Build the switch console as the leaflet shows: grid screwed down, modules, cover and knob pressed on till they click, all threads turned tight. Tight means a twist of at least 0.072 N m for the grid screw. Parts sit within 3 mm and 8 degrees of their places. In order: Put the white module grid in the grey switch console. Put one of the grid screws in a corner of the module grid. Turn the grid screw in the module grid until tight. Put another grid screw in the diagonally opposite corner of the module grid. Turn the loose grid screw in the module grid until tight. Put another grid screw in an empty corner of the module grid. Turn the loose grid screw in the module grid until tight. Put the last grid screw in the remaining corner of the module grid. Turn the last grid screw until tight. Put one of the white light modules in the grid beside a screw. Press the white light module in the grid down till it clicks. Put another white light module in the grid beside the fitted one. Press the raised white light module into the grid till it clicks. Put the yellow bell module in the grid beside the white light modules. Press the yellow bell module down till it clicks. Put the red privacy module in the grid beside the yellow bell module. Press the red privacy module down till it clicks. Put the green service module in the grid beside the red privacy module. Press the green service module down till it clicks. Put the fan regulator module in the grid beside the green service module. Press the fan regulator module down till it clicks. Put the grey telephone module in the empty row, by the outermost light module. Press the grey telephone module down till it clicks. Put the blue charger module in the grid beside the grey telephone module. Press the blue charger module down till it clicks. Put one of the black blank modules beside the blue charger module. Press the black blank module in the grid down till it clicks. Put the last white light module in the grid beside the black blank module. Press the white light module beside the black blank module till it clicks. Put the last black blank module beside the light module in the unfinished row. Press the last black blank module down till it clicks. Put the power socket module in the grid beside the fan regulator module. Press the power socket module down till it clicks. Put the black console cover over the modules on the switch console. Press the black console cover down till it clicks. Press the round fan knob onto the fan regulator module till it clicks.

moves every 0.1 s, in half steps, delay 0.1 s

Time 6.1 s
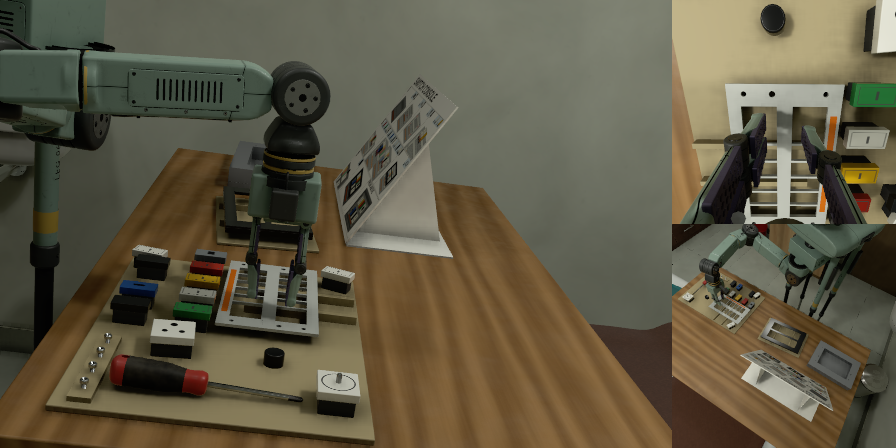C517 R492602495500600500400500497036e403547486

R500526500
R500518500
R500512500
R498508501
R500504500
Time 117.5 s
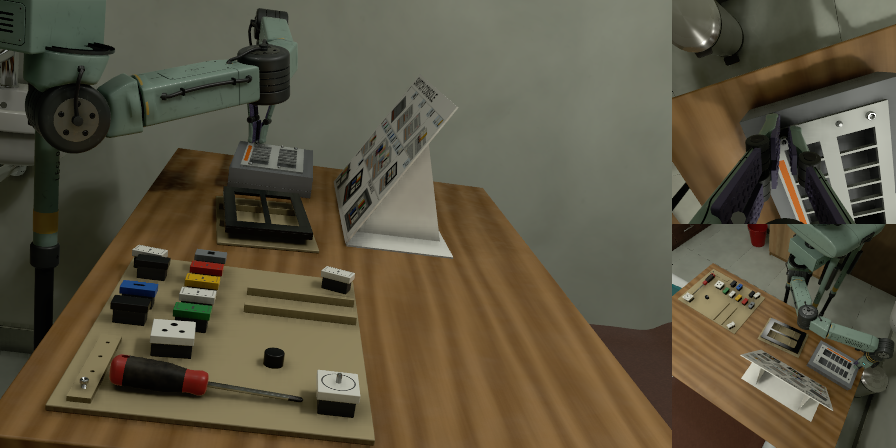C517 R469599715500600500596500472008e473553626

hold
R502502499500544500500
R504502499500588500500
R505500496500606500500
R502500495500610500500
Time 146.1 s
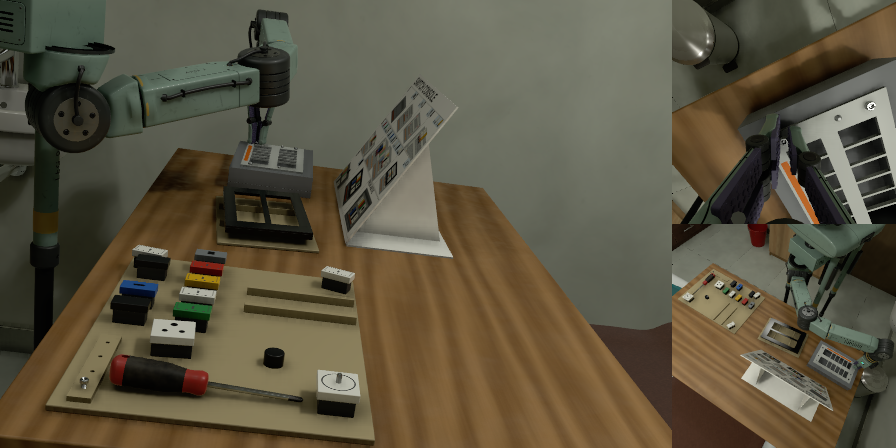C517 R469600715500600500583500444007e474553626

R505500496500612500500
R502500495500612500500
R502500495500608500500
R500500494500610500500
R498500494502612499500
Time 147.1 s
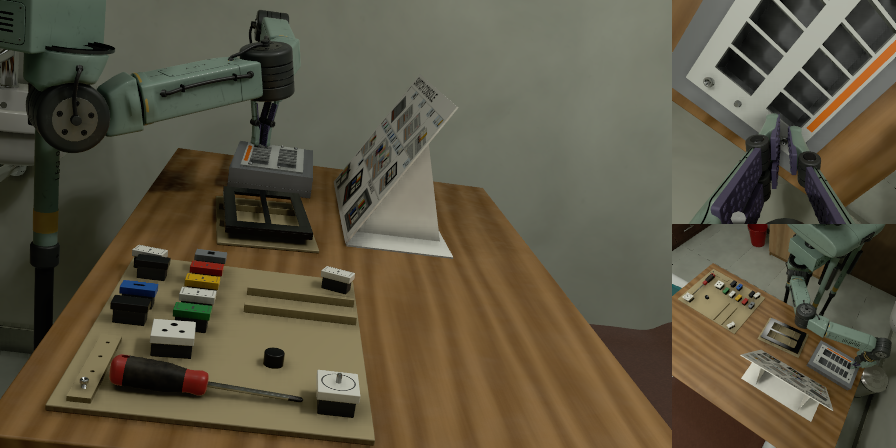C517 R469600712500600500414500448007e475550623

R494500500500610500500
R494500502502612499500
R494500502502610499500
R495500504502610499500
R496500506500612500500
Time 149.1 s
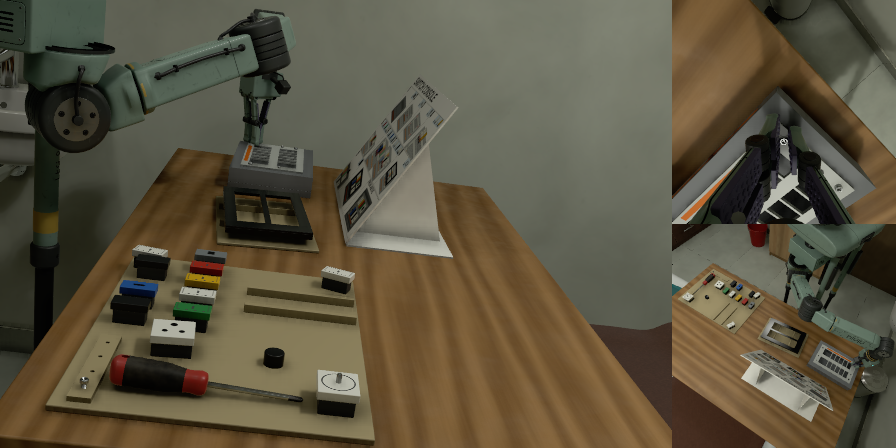C517 R467600715500600500570500571008e470540624

R500500500500500500508
hold
hold
R500502500
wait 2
R500484500
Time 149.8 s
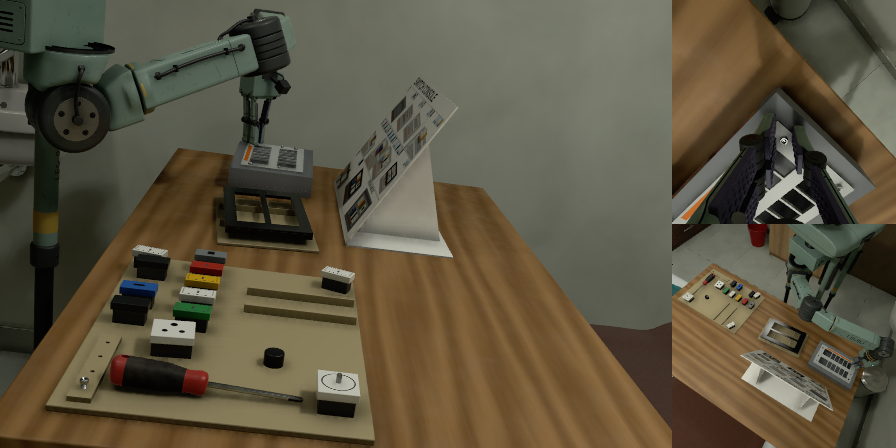C517 R467599715500600500570500571016e470540624

R501462496
R506442475
R511438447500498500500e518468449
R518450411500492500500e543484417
R522468387500488500500e554492393
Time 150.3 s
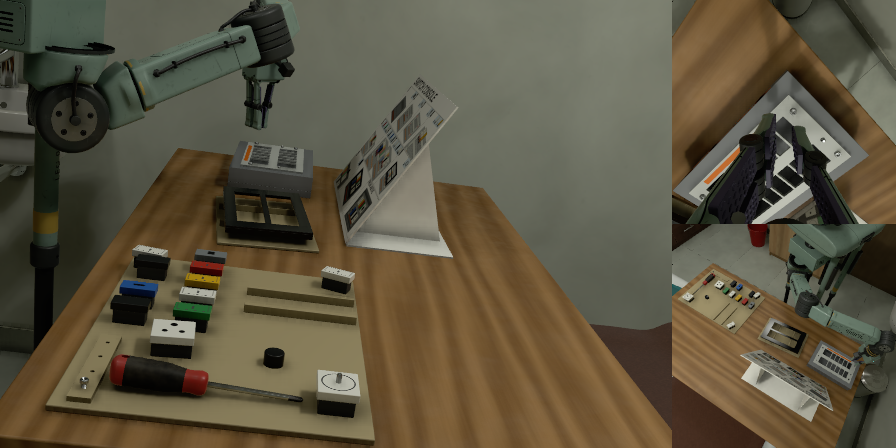C517 R469587704500600500568499573016e474535614

R524486373498486501500e554500380
R521494370498482501500e551516379
R520500368499480503500e543522373
R520502368499480503500e527512375
R516502368496482501500e516512374
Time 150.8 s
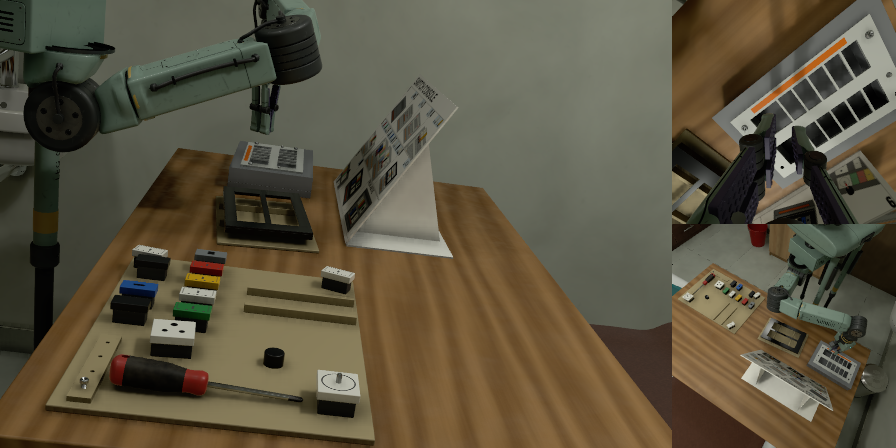C517 R475585671501600501556499583016e486537581

R514500368496482501500
R514500368498480501500
R511502367498480501500e482508369
R508502368497480503500e473512372
R507502366497480503500e466522372
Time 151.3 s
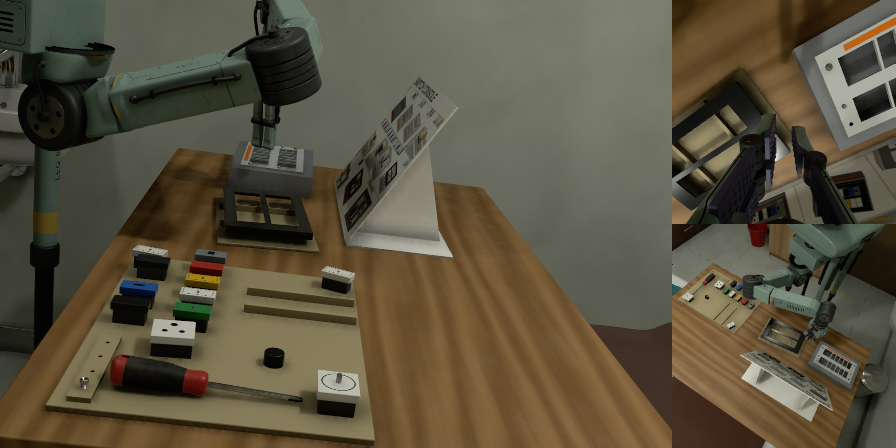C517 R478585636501600501541499591016e483540547

R507500366498480501500e457528375
R503500368498482501500e436510374
R501502367498482501500e422510377
R499500367498480501500e409508383
R497500370498480501500e395500392
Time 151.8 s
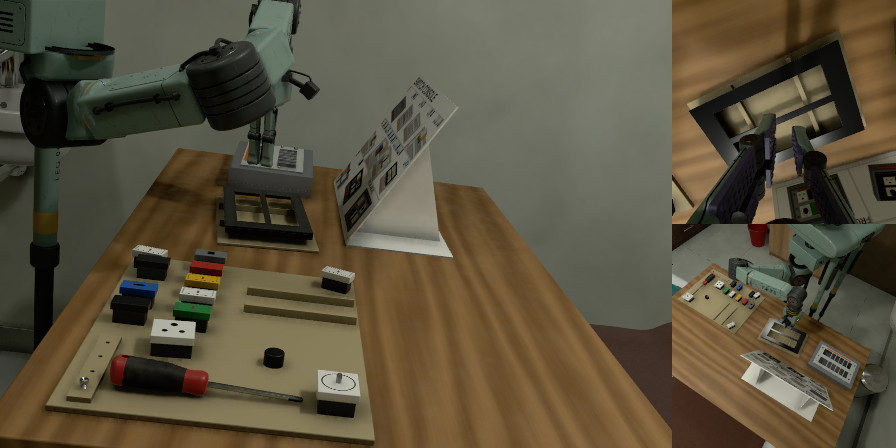C517 R478585602501600501525499597016e465544514

R497500368496482501500e381494399
R494500365499482503500e365494409
R492502367499480503500e359494424
R491500370498480501500e358496439
R489500370498480501500e364500454
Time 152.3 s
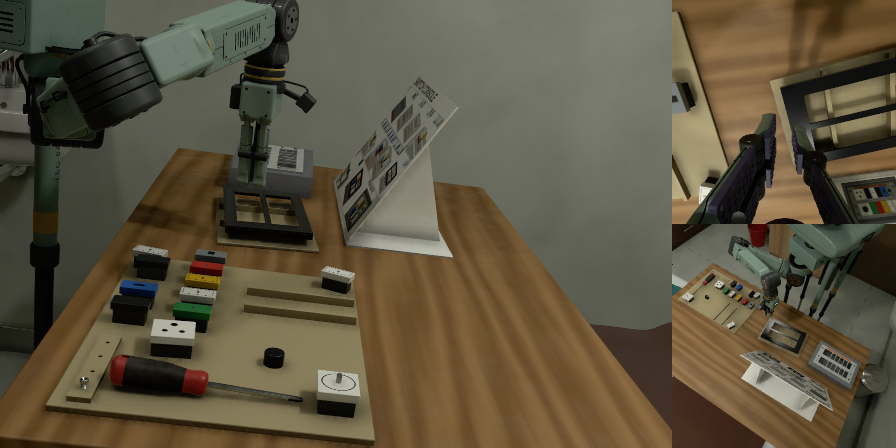C517 R477585567500600501508499600016e431544491

R486500367498482501500e362498467
R485500370498482501500e371498481
R484500368498480501500e375496492
R481500371498480501500e390500500
R480498369498482501500e401496507
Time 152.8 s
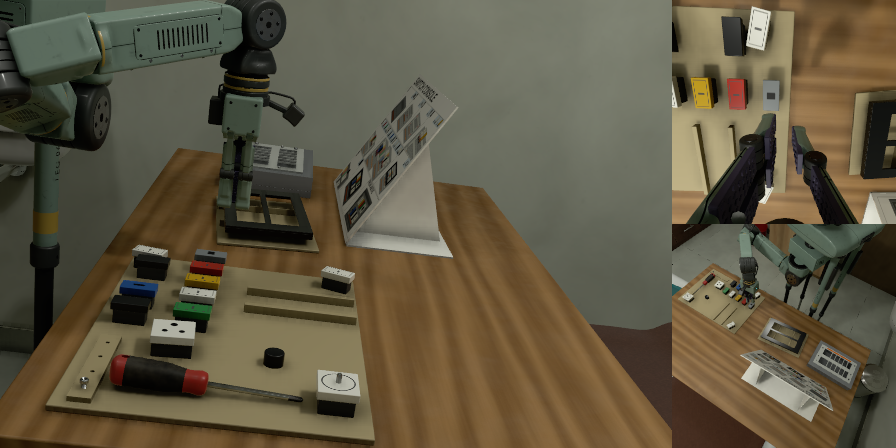C517 R472585529500600501489499599016e397544487

R479500372498482501500e412490514
R476500369498482501500e423492516
R475500371498482501500e441504512
R473500374497482499500e448494516
R471500373497480499500e458500512
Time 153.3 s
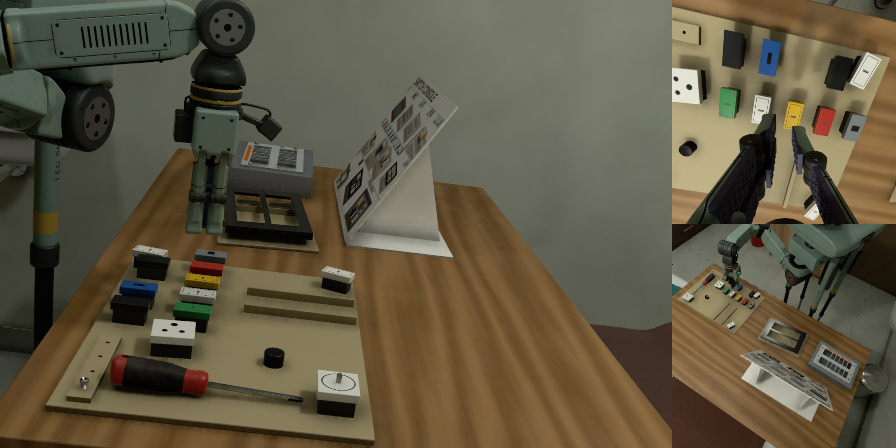C517 R466585499500600501474499597016e378544490

R468498371498480501500e470510506
R468500371498480501500e478496510
R466502372498482501500e486488509
R465500373498482501500
R463506375497482499500
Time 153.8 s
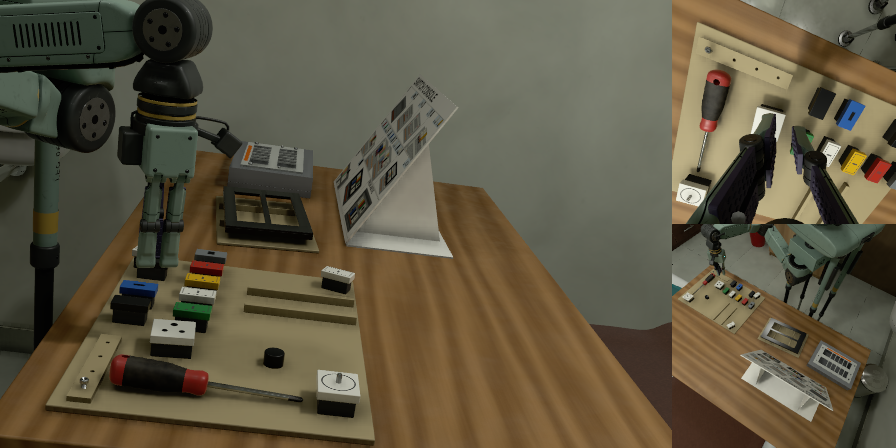C517 R456585466500600501458499591016e373544492

R464516377497482499500
R468528395498486501500
R474542414498490501500
R481552439
R490556463496498501500
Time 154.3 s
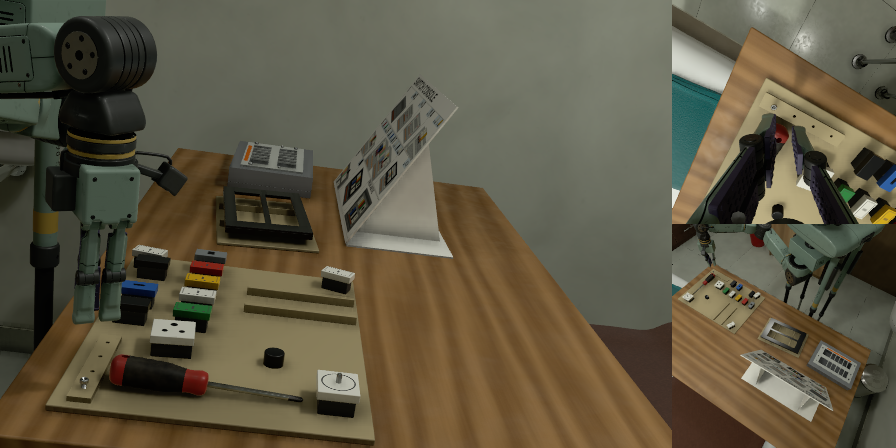C517 R448593440500600502448499586016e375551489

R499544485
R502530495
R502516499
hold
hold
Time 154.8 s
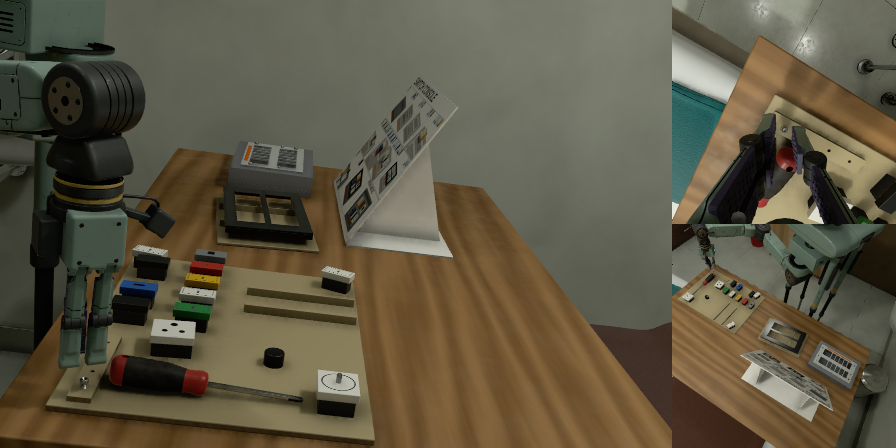C517 R447600438500600500448500585016e374554489

hold
R500510500
R500520500
R500526500
R500524500
R500520500
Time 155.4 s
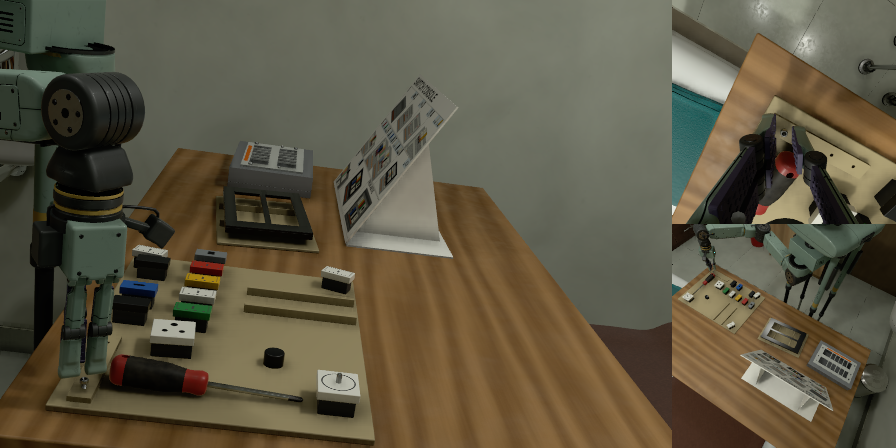C517 R448604438500600500448500585016e374556488

R500516500
R500510500
hold
hold
R501500502500500500484
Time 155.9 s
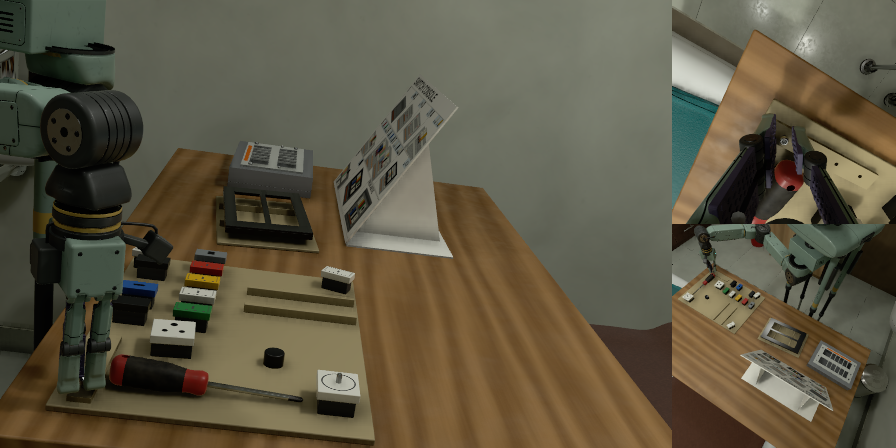C517 R447607438500600500448500585016e373557488

hold
hold
hold
hold
hold
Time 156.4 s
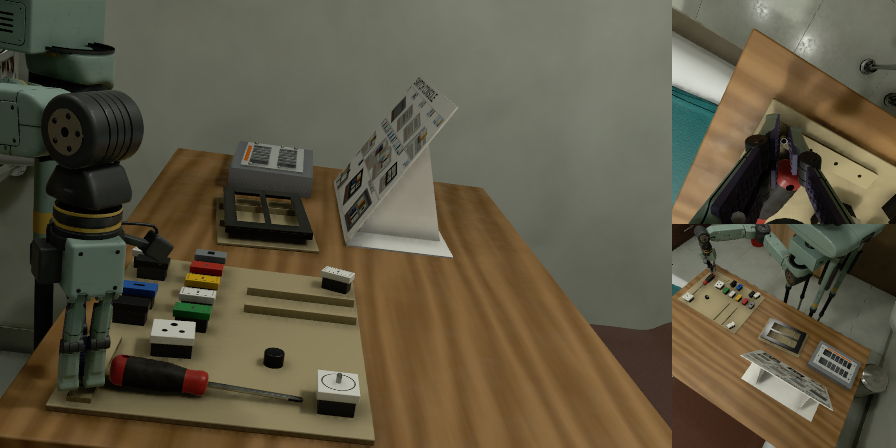C517 R448607438500600500448500585008e373557488

hold
hold
hold
hold
R500482500
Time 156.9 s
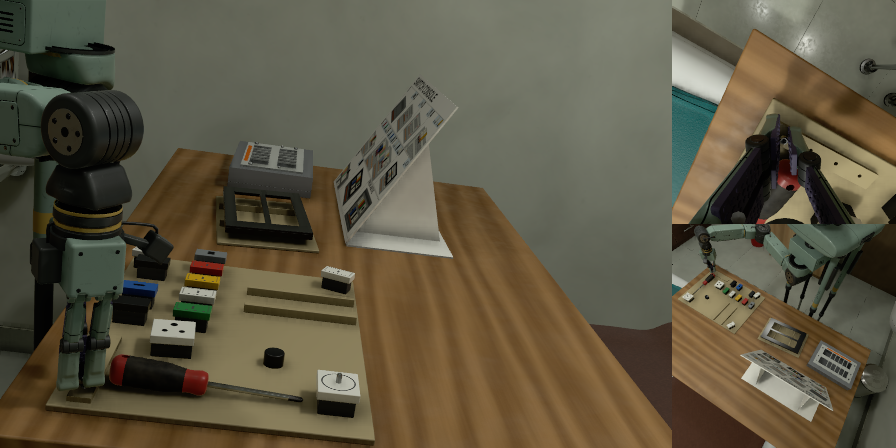C517 R448607438500600500448500585008e373557488

R501460502500498500500
R503434509500496500500
R507422525500490500500
R514422559500474500500e494454513
R520436590500458500500e484446520
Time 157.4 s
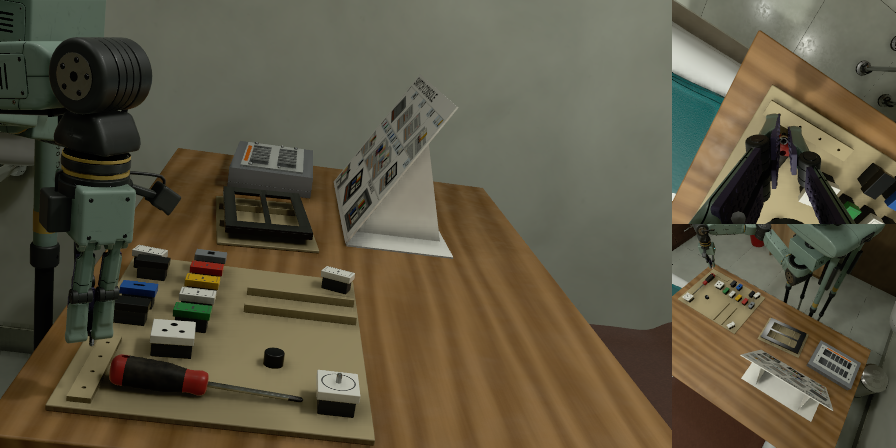C517 R449591444500600499440501580008e373549490

R526458612502446499500e483458519
R530478623503440501500e485482512
R528494624503438501500e493496504
R528500624503438501500
R529502627504436501500
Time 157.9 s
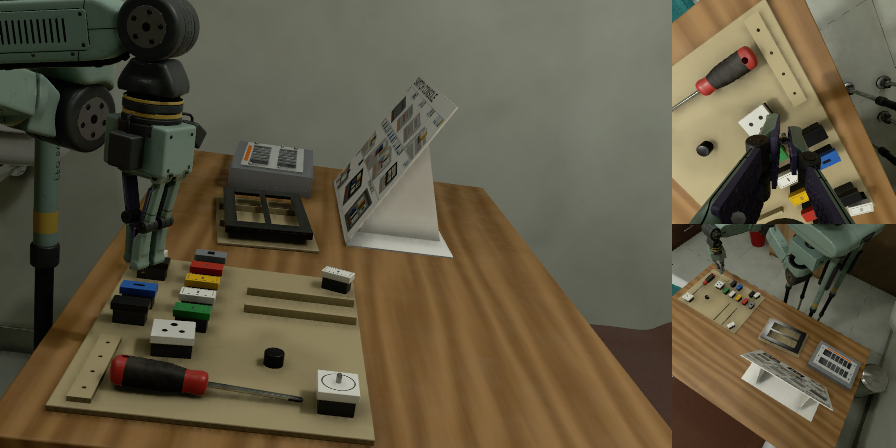C517 R456585475500600499408500539008e370543493

R529502627504436501500
R527502628503434501500
R527500626502436499500
R529502627502436499500
R529502627503436501500
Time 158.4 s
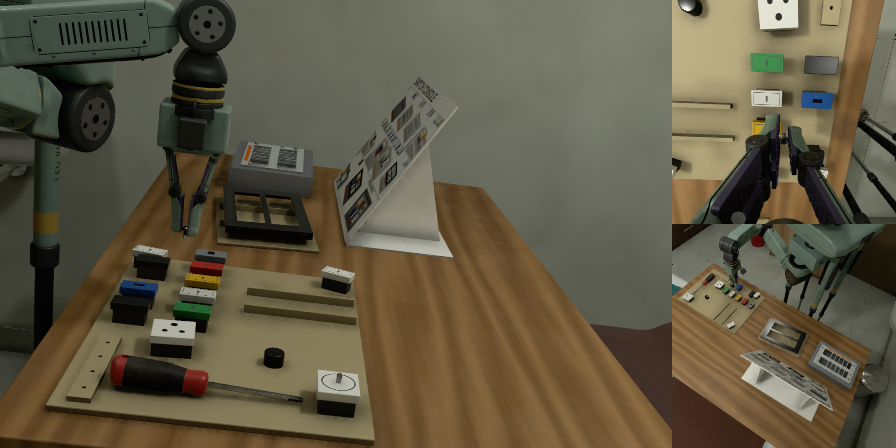C517 R464585508500600499402500482008e378544490

R527502628503436501500e571494484
R528500630502434499500e582490487
R527500628502434499500e594490491
R527500628504436501500e607490497
R527502628504436501500e618490504
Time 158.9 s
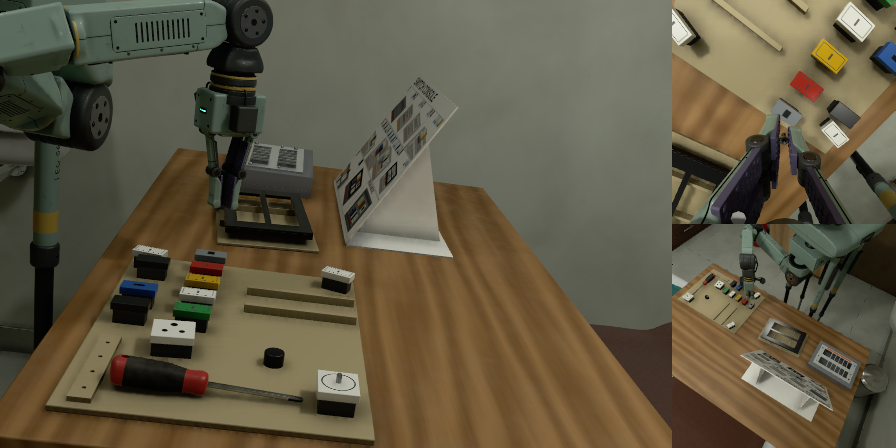C517 R470585541500600499428499431008e400541488

R525500629502436499500e628486515
R525500627502436499500e632486527
R525500627502436499500e644500537
R525502629502436499500
R525502627502438499500
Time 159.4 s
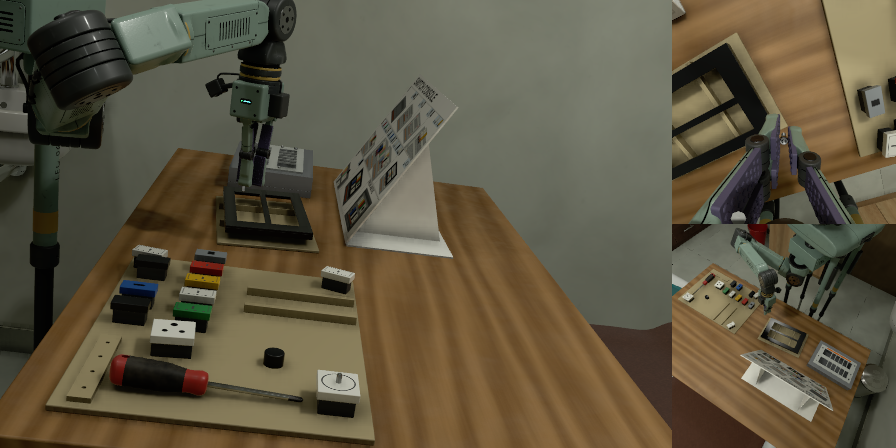C517 R477585574500600499477499403008e436538496

R523500629503436501500
R523500628502436499500
R523500629502436499500e610494599
R523500629502436499500e598496606
R523500629502436499500e590502613
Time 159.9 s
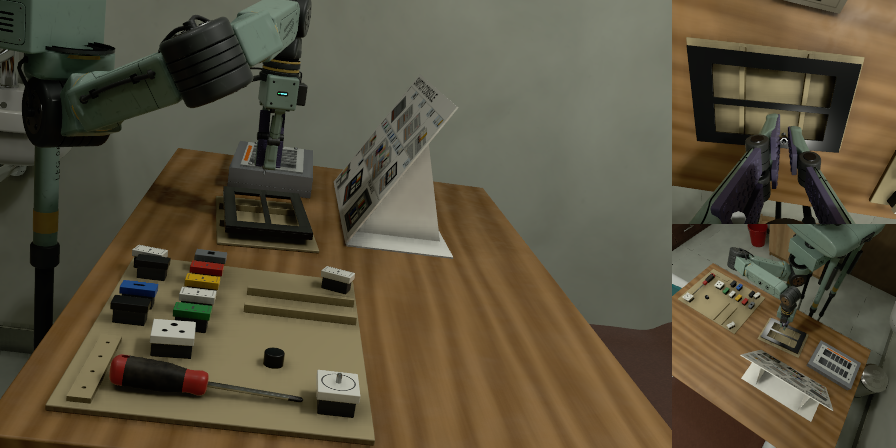C517 R483585608499600499534499406008e467536520

R523500629502436499500e579506619
R523500629502436499500
R523500629504436499500
R522502630504436499500
R520506626501440497500
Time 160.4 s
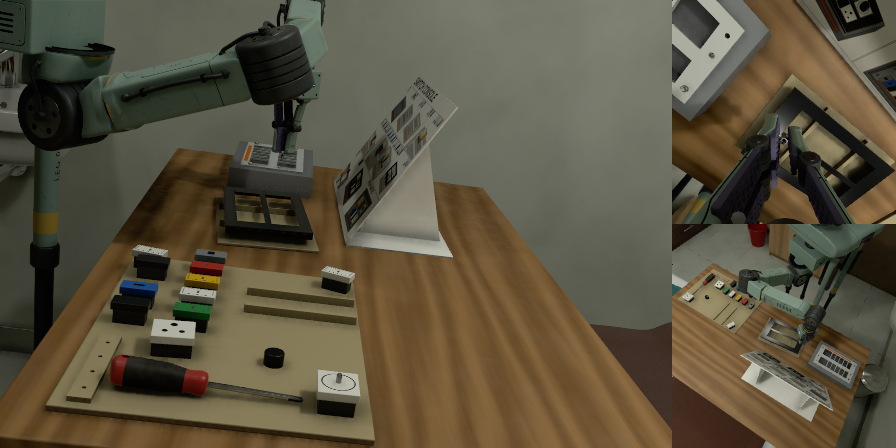C517 R488585641499600499580501440008e484539553

R520514614501450497500
R519520597501464497500
R513530576504478499500
R509536552504490499500
R507534527
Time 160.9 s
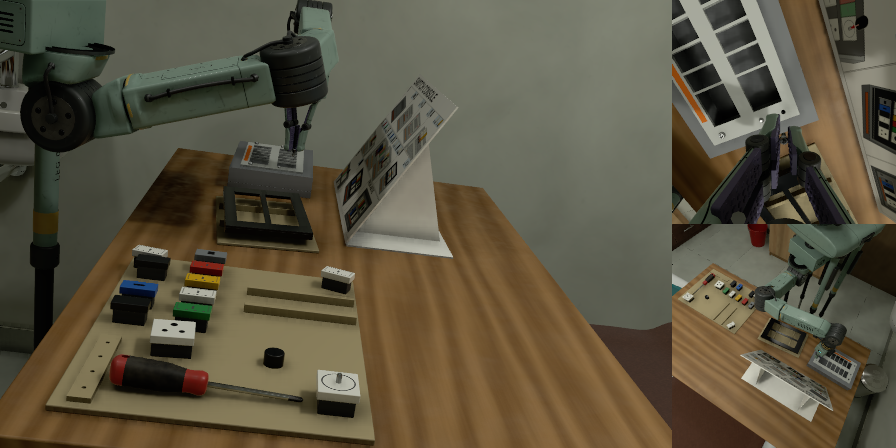C517 R492591664500600500594500466008e489544575

R504528511
R503516501
hold
hold
hold
R500506500
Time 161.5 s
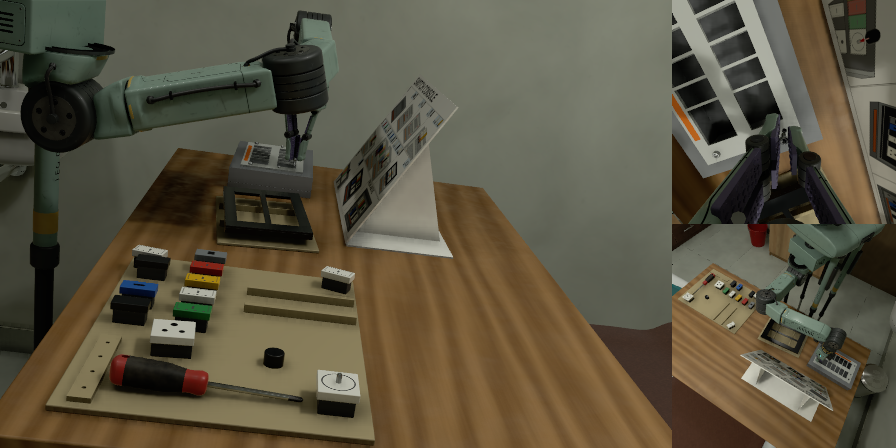C517 R492594665500600500594500466008e489546576

R500512500
R500514500
R503510501
R503508501
R500510500
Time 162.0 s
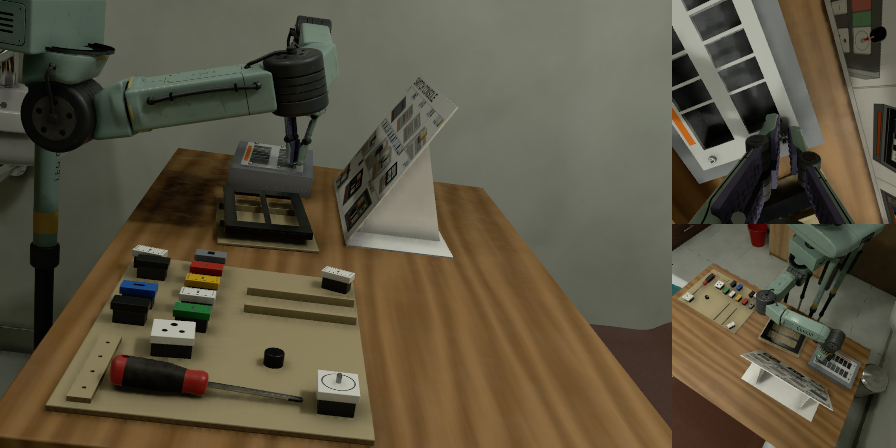C517 R493597665500600500594500466008e489547576

R498512501
R500510500
R500506500
R500504500
hold
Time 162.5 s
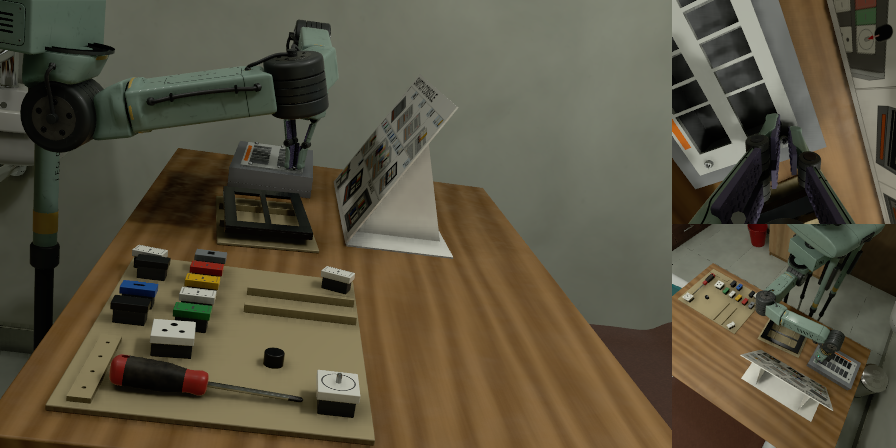C517 R492599665500600500594500466008e490548576

hold
R502502499500544500500
R503500497500588500500
R503500497500606500500e492472496
R503500497500608500500
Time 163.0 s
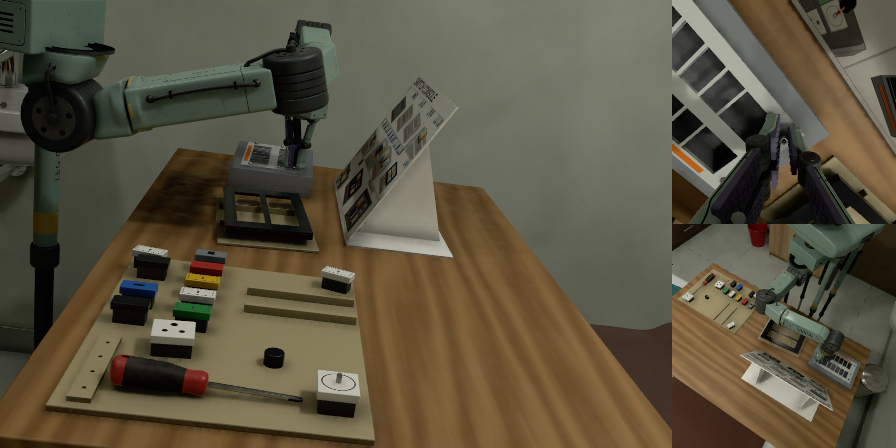C517 R493599665500600500567500425008e489545575

R502500495500610500500
R501500496500610500500
R499500496500610500500e498496494
R499500496500610500500
R497500497503610501500
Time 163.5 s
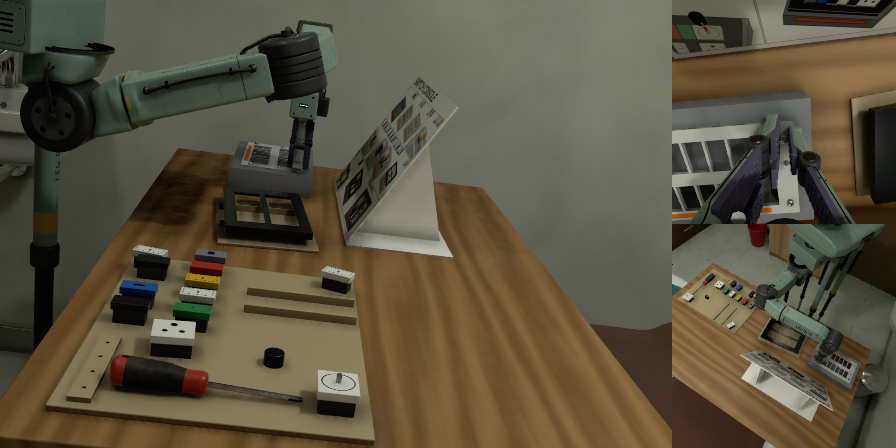C517 R493599664500600500473500404008e487541574

R497500497502608499500e502504493
R495500498500610500500
R496500499501608502500e501500497
R494500500502610499500e503508497
R494500502502610499500
